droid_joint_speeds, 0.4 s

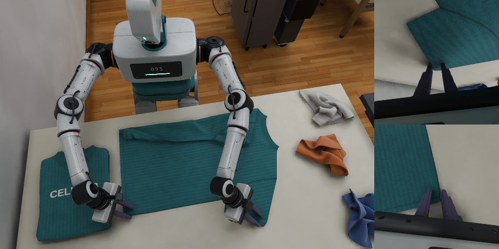R joints 104 14 -124 39 -41 72 -61, 659 -136 817, 9 33 -94, 97 -25 1, 25. L joints 100 14 -124 41 -100 76 -88, 715 352 819, 32 56 -76, -87 49 0, 25. Torso joints 197. Base. Camera 837 98 1871, -46 1 -89, 6 100 -2

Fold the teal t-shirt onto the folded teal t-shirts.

[0.02, 0.03, 0.00, 0.09, 0.00, -0.04, 0.04, 0.87, 0.02, 0.05, -0.01, 0.09, -0.01, -0.01, 0.04, 0.87, 0.000, 0.000, 0.000, 0.000]
